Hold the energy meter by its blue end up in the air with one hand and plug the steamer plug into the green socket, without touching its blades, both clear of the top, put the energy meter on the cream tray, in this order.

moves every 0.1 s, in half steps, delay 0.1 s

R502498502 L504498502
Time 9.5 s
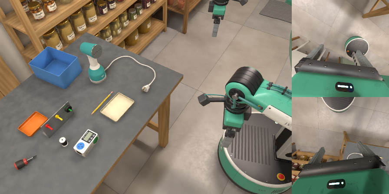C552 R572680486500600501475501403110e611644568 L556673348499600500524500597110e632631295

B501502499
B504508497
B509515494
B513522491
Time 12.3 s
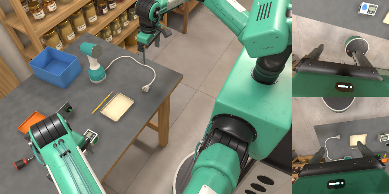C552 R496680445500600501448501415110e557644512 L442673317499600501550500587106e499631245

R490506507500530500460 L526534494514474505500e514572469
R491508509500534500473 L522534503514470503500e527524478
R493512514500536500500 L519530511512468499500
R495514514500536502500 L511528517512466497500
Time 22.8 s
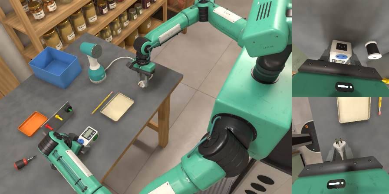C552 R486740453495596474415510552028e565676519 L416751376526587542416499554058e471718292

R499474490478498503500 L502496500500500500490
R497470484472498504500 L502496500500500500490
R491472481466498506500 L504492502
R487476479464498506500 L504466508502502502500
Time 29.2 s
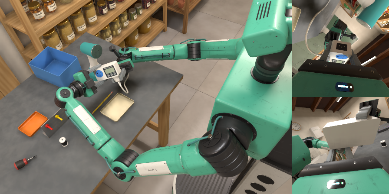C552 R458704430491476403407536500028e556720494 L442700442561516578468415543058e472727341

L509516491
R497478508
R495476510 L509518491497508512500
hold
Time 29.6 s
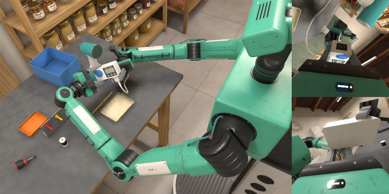C552 R458703430491476403407536500028e556720494 L441699441561516578468415542058e472727341

R495476512 L512520493
L512520493497510514500
hold
L511522491
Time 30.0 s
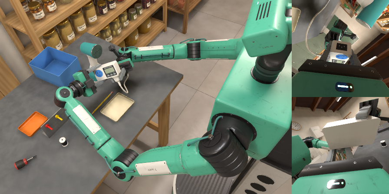C552 R458703430491477403407536500028e556719494 L441699442561516578469415542058e472727341

hold
L511520491497508512500
R497480510 L510516493497506508500
R499484508 L508510498496506506500
R500488504 L506504500496504504500
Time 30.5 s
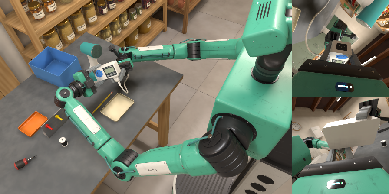C552 R458703430491476403407536500028e556719494 L441699442561516578468415542058e472727341

R502494502 L504500502498502500500
R502498500 L502498502500500498500
L502494500500498498500
R504500496 L502494500
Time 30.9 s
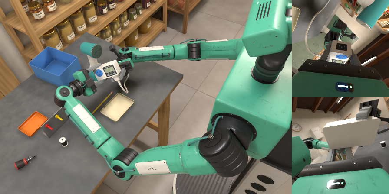C552 R458703431490475404407536500028e556720494 L441699442561516577468416543058e472726342

R504500496
hold
hold
R504500498502500500524
hold
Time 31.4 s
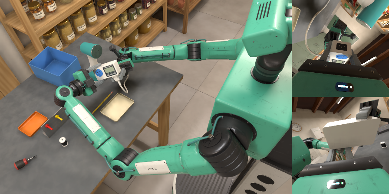C552 R458703431490474404406535500028e556720494 L441699442561517577468416543058e472726342

R504500496500500502500
R502500498 L502496498500500498500
R503502512
R506506536
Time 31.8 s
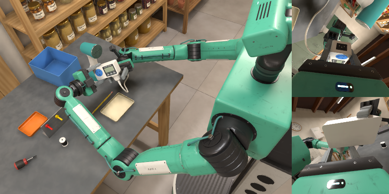C552 R458703431490474404406535500052e556720493 L441699442561516578467416543058e472726342

R510508560
R513506573
R513502577 L506498496494498498500
R511496575 L509500489486490495500
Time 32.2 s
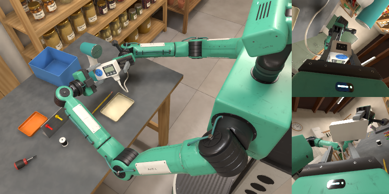C552 R459705445490474404406535501052e558719496 L441699442561516578467416543058e472726342

R510492567 L511504483480484493500
R509488552e495476514 L511508481475480492500e497506458
R506490532 L509512481471478490500
R503494514 L509514481471478490500
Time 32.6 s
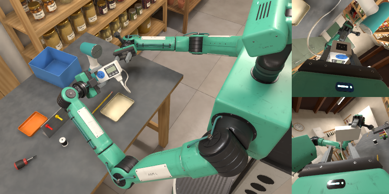C552 R461704458490474404406535501052e559715500 L443701439551526582456426551058e472728334

L509514481471478490500
L509516481471478490500
L509518483471478490500
L509520483473480490500
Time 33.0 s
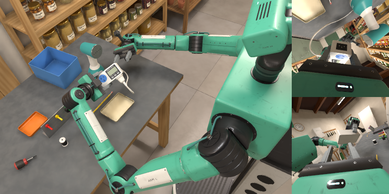C552 R461704459490474404406535500052e559714501 L445705436539541583441442556058e471728325

L509522483473480490500
L509522483471478490500
L509524481471478490500
L509526481471478490500
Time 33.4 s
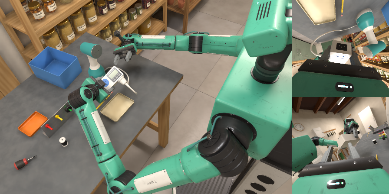C552 R461704459490474404406535500052e559714501 L446710432528556578427459555058e470727320

L509528481471478490500
L509530483471478490500
L509534483471480490500
L507536484471480490500
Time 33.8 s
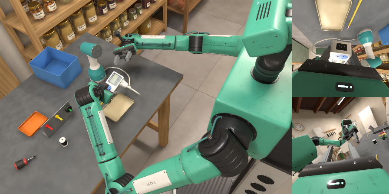C552 R461704459490474404406535500052e559714501 L447718429520570569415477548058e469725317

L507540482471478490500
L509546481471478490500
L509556483473480492500
L509566485477482491500
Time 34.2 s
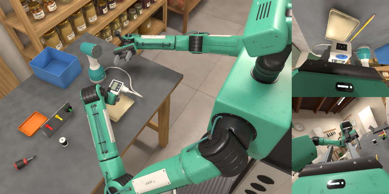C552 R461704459490474404406535500052e559714501 L449728425515582555407493536058e469724316

L509570489484488493500
L506562494
L504544496
L502518498
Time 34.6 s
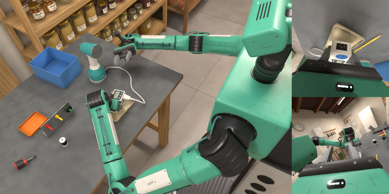C552 R461704459490474404406535500052e559714501 L450743423515587548404500530058e472728316

hold
L502498500500500502500
hold
hold
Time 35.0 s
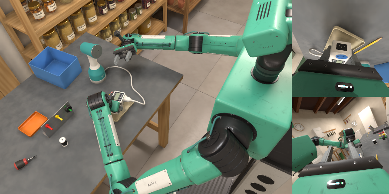C552 R461704459490474404406535501052e559714501 L450745423514587548404500529058e473729315

L502496498
L500500498
L498506498500504500500
L496510498
L498516500500502502500
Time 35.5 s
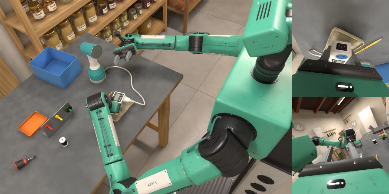C552 R461704459490474404406535501052e559714501 L449746423515587548405500531058e473729315

L500518500
L502514500
L502508500
hold
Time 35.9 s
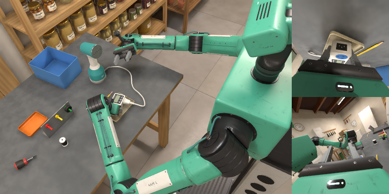C552 R461704459490474404406535500052e559714501 L449750423515587548405499532058e474730315

hold
L502498498498500500522
hold
hold
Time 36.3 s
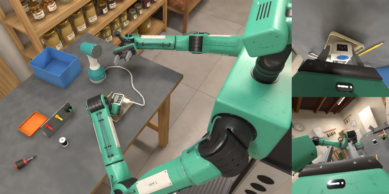C552 R461704459490474404406535501052e559714501 L449750423515587547405500532078e474730315

hold
L502496498
L500476494
L499454488
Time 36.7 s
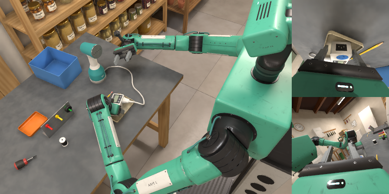C552 R461704459490474404406535501052e559714501 L449749423515587547405500532080e473730315

L497436484
L495428480
L495426480
L497430482
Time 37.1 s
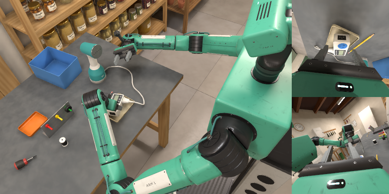C552 R461704459490474404406535500052e559714501 L447735419515587547405499531080e470726314

L497440486
L497456488
L500474494
hold
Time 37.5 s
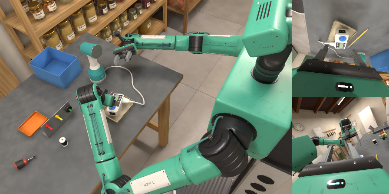C552 R461704459490474404406535500052e559714501 L446724416515587547405499531080e467721314

hold
hold
hold
hold
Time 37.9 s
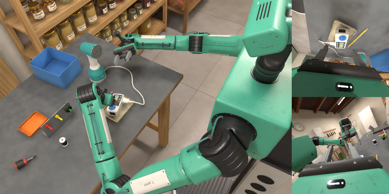C552 R461704459490474404406535500052e559714501 L446723416515587547405500532080e466721314

hold
hold
hold
hold
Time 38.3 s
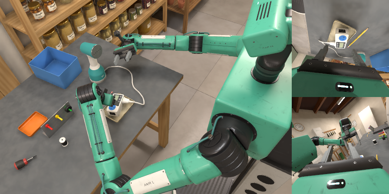C552 R461704459490474404406535500052e559714501 L446723417515587547405500532080e466721314

done
